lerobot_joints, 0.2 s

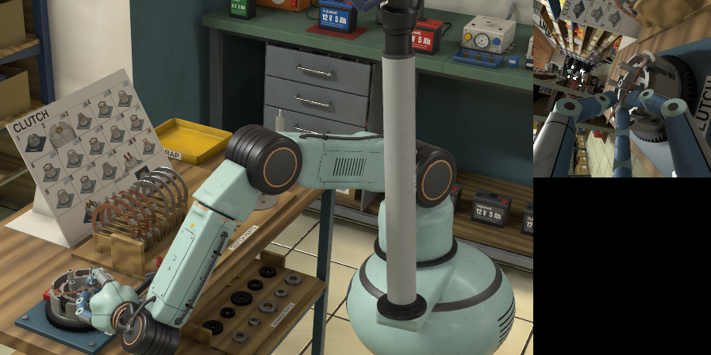R joints -65 63 77 -84 87 -35, 441 427 91, 86 -46 -21, -17 13 -98, 13, tips 0 -15 147, 13 7 146, -12 8 147. Torso joints 293. Base. Camera -481 1501 1049, 41 -79 -46, -88 -48 3
{"j1.pos": -64.5, "j2.pos": 63.5, "j3.pos": 76.6, "j4.pos": -84.1, "j5.pos": 86.7, "j6.pos": -34.5, "grip.pos": 9, "thumb_x.pos": 0.0, "thumb_y.pos": -14.8, "thumb_z.pos": 146.8, "index_x.pos": 12.6, "index_y.pos": 7.4, "index_z.pos": 146.3, "middle_x.pos": -12.4, "middle_y.pos": 7.8, "middle_z.pos": 146.5, "t1.pos": 293.5, "forward.pos": 0.0, "left.pos": 0.0, "turn_left.pos": 0.0}

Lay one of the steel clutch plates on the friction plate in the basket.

{"j1.pos": -64.8, "j2.pos": 63.5, "j3.pos": 76.5, "j4.pos": -83.9, "j5.pos": 86.9, "j6.pos": -34.5, "grip.pos": 10, "thumb_x.pos": 0.0, "thumb_y.pos": -15.7, "thumb_z.pos": 146.8, "index_x.pos": 13.7, "index_y.pos": 7.9, "index_z.pos": 146.3, "middle_x.pos": -12.6, "middle_y.pos": 7.5, "middle_z.pos": 146.6, "t1.pos": 293.5, "forward.pos": -0.2, "left.pos": -0.2, "turn_left.pos": 0.0}
